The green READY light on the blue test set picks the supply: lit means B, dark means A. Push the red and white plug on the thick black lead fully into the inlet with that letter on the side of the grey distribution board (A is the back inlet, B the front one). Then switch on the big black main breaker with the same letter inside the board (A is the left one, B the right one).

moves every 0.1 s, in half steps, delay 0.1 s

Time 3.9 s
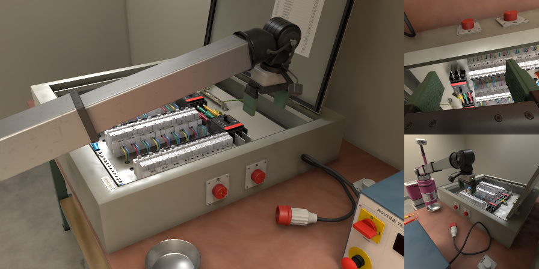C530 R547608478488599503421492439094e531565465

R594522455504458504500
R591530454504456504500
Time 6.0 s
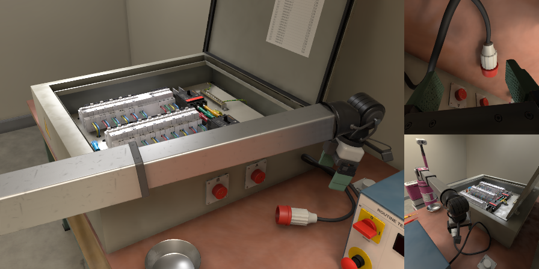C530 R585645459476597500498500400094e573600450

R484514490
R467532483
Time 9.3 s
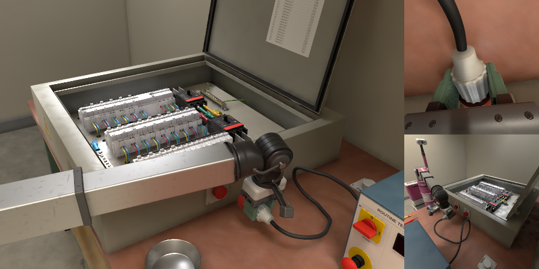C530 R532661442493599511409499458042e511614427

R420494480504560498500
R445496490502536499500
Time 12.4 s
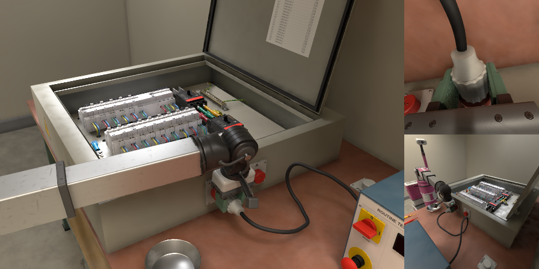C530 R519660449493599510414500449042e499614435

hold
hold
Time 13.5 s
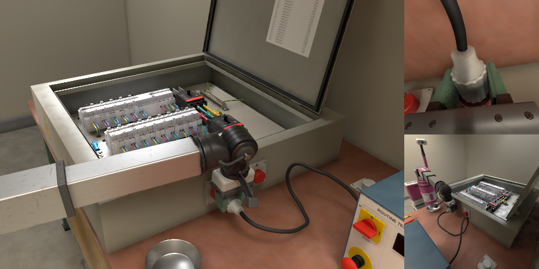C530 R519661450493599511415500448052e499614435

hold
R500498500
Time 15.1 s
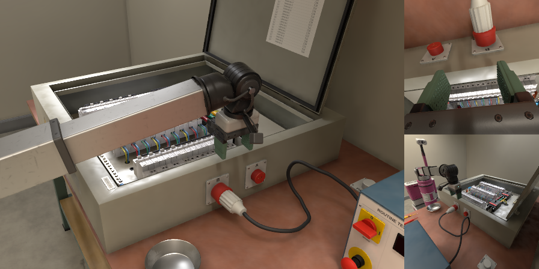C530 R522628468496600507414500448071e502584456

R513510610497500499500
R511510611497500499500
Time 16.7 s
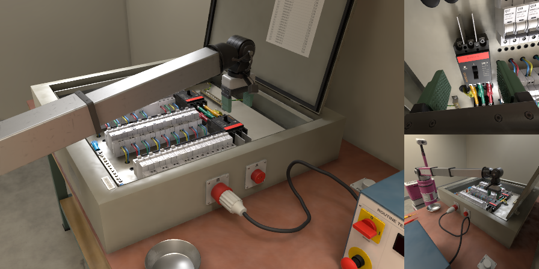C530 R530635538500600500415500448071e510589522

R488504522500500500460
R474512542500500500460
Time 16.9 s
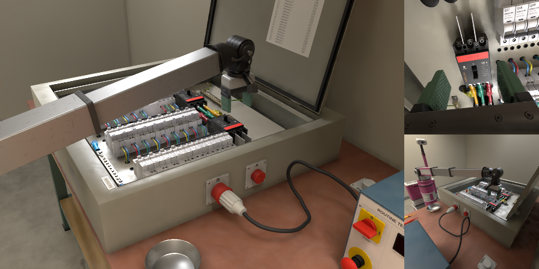C530 R529635539500600500415500448057e509590523

R460520563500500500460
R454526573
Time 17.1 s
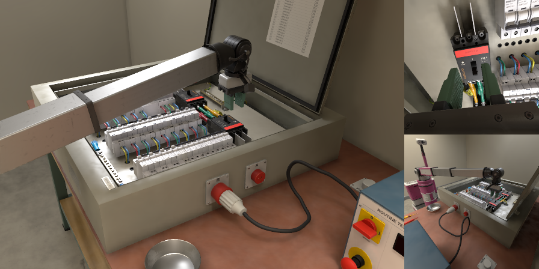C530 R526637544500600500415500448017e505592529

R456534572
R465542558
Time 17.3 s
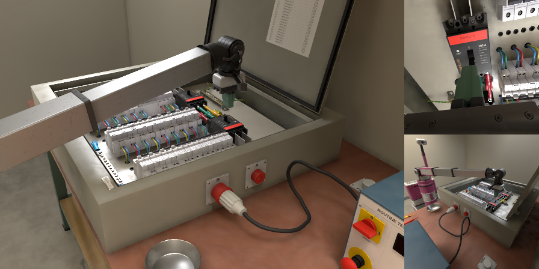C530 R521640553500600500415500448000e501595537

R478548536
R491550513
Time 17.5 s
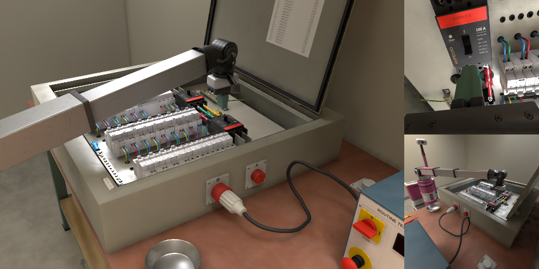C530 R517645558500600500415500448000e498600541

R503536492
R511518481
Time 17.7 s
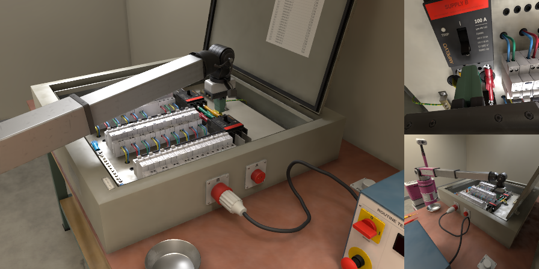C530 R517651559500600500415500448000e498604541

R515502477
R515498477
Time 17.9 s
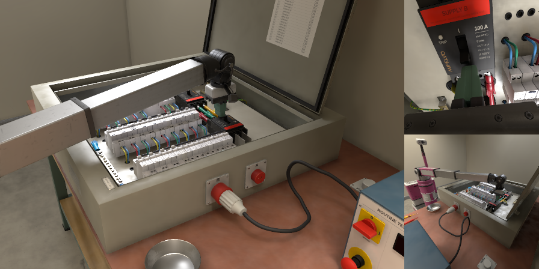C530 R518652557500600500415500448000e500605539

R514498475
R518498469
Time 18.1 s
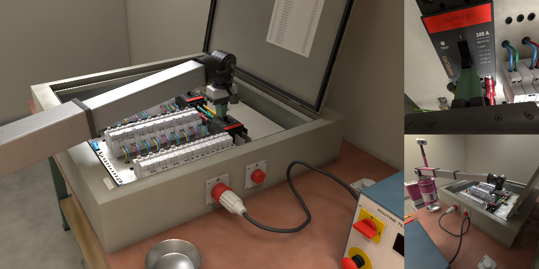C530 R518652556500600501415500448000e500605538

R519498470
R515502477
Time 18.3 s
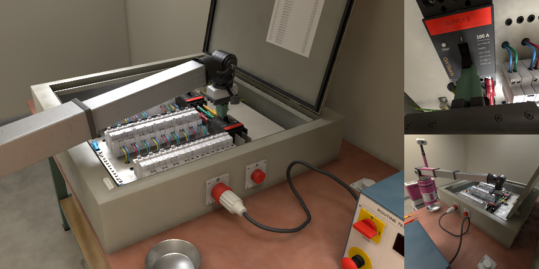C530 R520651554500600501415500448000e502605535

R502500495
hold
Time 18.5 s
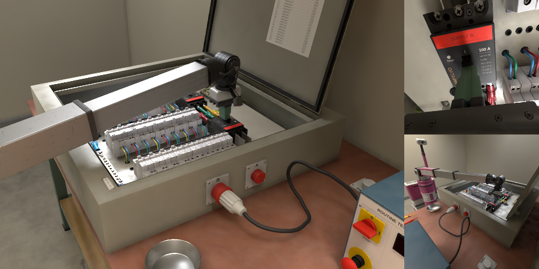C530 R521652552500600501415500448000e502605535

R501498497
hold
R501492497500500500540
R500458500500500500540
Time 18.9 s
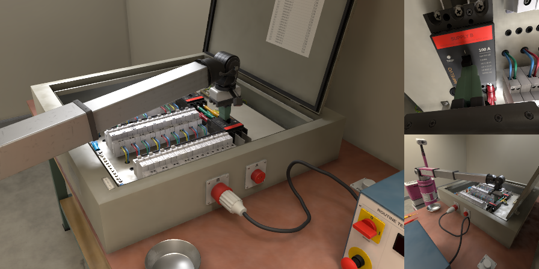C530 R521652552500600500415500448000e502605535

R501420497500500500540
R509404487500500500540
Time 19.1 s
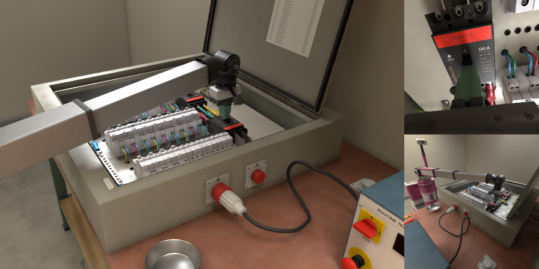C530 R521646552500600501415501448019e502597535

R519408470500500500540
R529422452500500500540
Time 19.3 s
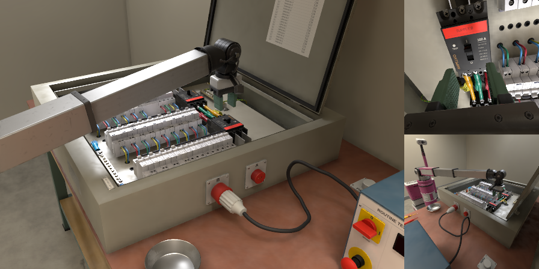C530 R522636550500600501415501448057e504588532

R536440439500500500522
R535456444
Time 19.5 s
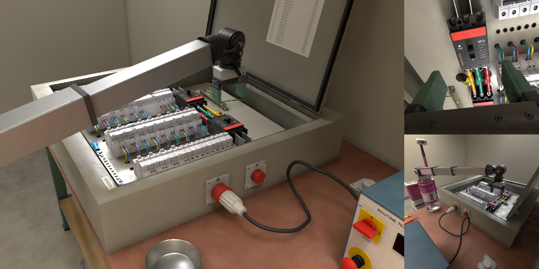C530 R525628544500600501415501448094e507582526

R527468457
R514482475
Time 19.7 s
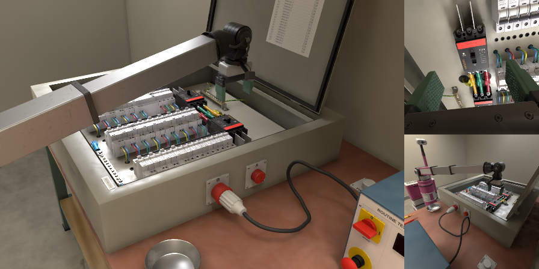C530 R529624539500600501415501448094e510579522

R504492491
hold
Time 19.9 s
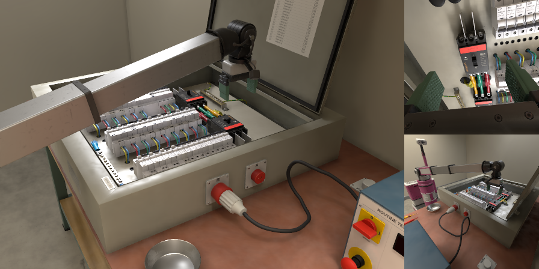C530 R530623537500600501415500448094e510578521

hold
hold
hold
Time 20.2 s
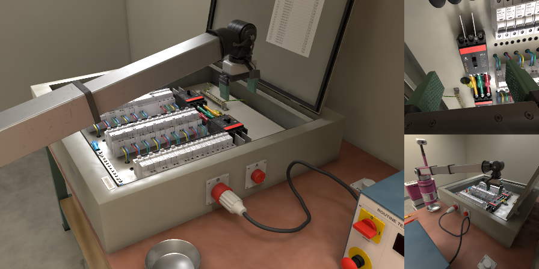C530 R530623537500600500415501448094e511578521

R500500473
R501504444
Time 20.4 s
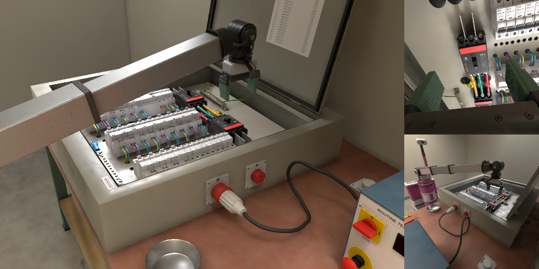C530 R530623535500600500415501448094e511579519

R502506411
R503508395
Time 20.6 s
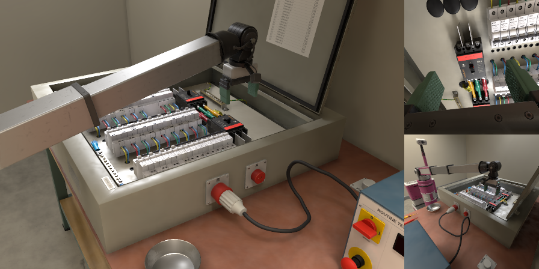C530 R530624526500600500415501448094e510579510

R501508387
R502508385
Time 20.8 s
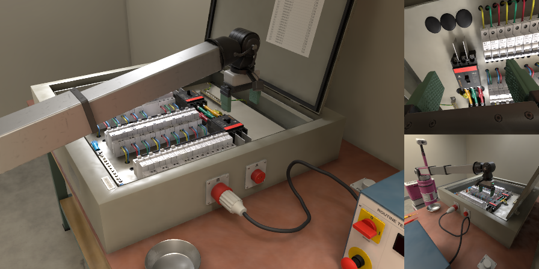C530 R530625514500600501415501448094e510581499

R502508385
R502508385
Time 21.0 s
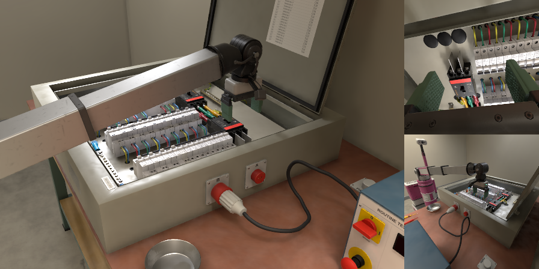C530 R531626502500600501415501448094e510582487

R503508386
R503508386
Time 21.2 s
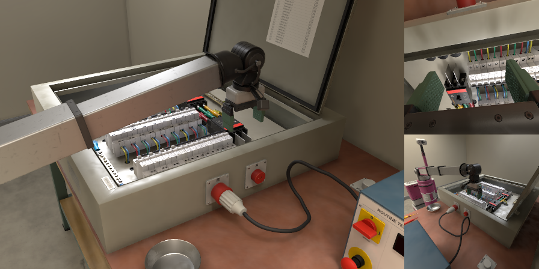C530 R531627489500600501415501448094e509583476

R503510386
R501510387
